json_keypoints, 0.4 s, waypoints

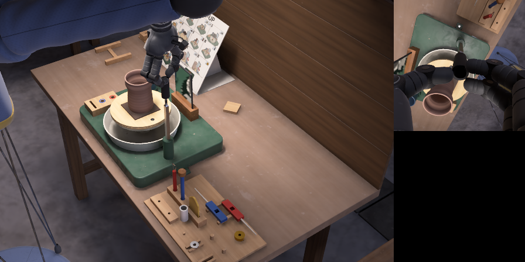R 604 -219 1127, 2 -1 -100, -93 -36 -1, 14, tips 0 -20 158, 15 17 160, -15 17 160. Base. Camera -59 -1430 2106, 41 64 -65, 84 -54 0
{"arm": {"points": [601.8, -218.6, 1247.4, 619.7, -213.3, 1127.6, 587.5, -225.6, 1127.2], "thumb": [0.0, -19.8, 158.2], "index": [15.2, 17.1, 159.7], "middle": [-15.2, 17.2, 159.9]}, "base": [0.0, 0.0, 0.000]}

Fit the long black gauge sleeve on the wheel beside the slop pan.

{"arm": {"points": [601.0, -220.5, 1126.0, 612.6, -216.7, 1006.2, 594.0, -223.8, 1005.8], "thumb": [0.0, -14.4, 155.7], "index": [15.2, 13.1, 158.1], "middle": [-15.2, 13.1, 158.2]}}
